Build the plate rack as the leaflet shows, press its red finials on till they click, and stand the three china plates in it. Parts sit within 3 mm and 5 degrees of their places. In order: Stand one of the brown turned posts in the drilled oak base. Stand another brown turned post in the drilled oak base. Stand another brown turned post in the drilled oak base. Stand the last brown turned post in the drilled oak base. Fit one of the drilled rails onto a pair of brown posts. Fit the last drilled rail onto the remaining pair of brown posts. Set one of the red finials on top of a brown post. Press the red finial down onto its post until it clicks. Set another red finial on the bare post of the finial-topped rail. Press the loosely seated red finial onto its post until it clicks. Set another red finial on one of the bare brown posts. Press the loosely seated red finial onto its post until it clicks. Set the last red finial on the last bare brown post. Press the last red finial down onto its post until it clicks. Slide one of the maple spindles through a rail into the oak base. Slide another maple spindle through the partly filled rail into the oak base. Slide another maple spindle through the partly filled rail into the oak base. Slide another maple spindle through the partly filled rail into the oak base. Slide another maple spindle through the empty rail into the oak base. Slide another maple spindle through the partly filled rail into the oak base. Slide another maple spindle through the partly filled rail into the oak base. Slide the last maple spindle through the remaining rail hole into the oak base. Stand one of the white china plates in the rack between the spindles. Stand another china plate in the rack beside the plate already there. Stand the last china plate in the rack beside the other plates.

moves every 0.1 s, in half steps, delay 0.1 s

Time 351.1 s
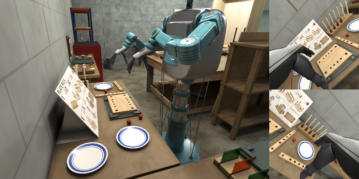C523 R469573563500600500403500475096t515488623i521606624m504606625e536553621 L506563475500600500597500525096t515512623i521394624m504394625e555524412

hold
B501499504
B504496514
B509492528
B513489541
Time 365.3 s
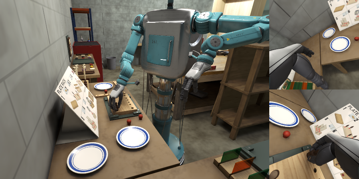C523 R474614450499600500436500424013t516533624i524561625m506561625e484562542 L559567399500600500569500572096t515512623i521394624m504394625e646501428

Rt501511497i499495498m500494498
Rt500504499i500498499m500497499
Rt500499500i500501500m500501500
Rt500499500i500501500
Rt500499500i500502500m500502500
Rt500498500i500502500m500502500
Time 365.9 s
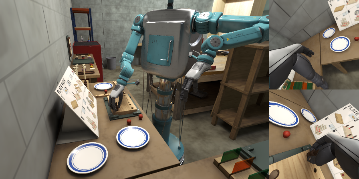C523 R474614450499600500436500424018t516531625i524563625m506563625e484562542 L559567399500600500569500572096t515512623i521394624m504394625e646501428

Rt500496500i500505500m500505500
R500500500t500495500m500505500
hold
hold
R500498500
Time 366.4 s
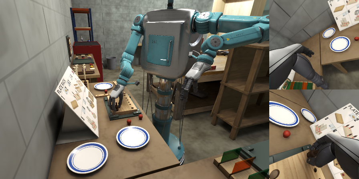C523 R474614451499600500436500424028t515526624i524568625m506569626e484562543 L559567399500600500569500572096t515512623i521394624m504394625e646501428

R500480500
R500456500t500499500i500501500
R499436501t500496500i500504500m500503500
R496428504e479490499
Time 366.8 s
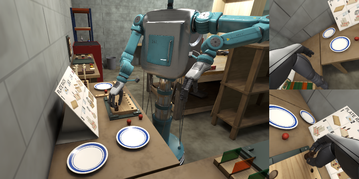C523 R474606451499600500436499424030t515525624i524569625m506569626e483561543 L559567399500600500569500572096t515512623i521394624m504394625e646501428

R480436520e467492513
R462452541
R446468559
R435480571
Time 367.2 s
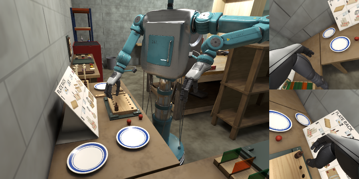C523 R466595459499600500436499423035t515522624i524572625m507572626e475560549 L559567399500600500569500572096t515512623i521394624m504394625e646501428

R431490575
R431496575
R431498575
R431498575e463476576
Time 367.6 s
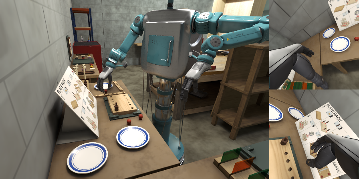C523 R451593475499600500436499423035t515522624i524572625m507572626e468558566 L559567399500600500569500572096t515512623i521394624m504394625e647501428

R429498576
R428498575
R431498575
R431498575
